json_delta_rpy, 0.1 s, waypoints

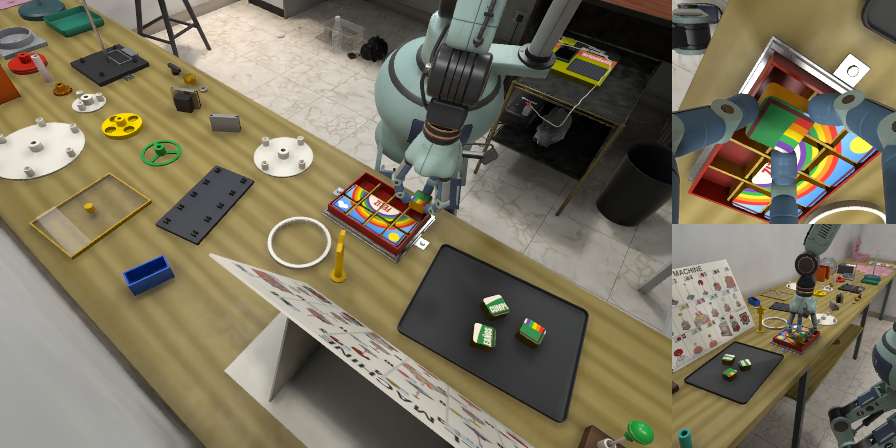R 325 -70 69, 0 0 -100, 86 -51 0, 35, tips 0 -26 146, 22 13 146, -22 13 146. Base. Camera 850 -203 609, -63 -3 -78, -10 99 4

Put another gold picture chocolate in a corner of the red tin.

{"arm": {"position": {"x": 0.0, "y": 0.0, "z": -5.0}, "rotation": {"roll": 0.0, "pitch": 0.0, "yaw": -3.5}, "grip": 0.14, "thumb": {"thumb_x": 0.0, "thumb_y": 4.9, "thumb_z": -1.2}, "index": {"index_x": -6.2, "index_y": -3.5, "index_z": -2.0}, "middle": {"middle_x": 7.0, "middle_y": -3.4, "middle_z": -2.2}}, "base": {"forward": 0.2, "left": 0.2, "turn_left": 0.0}}
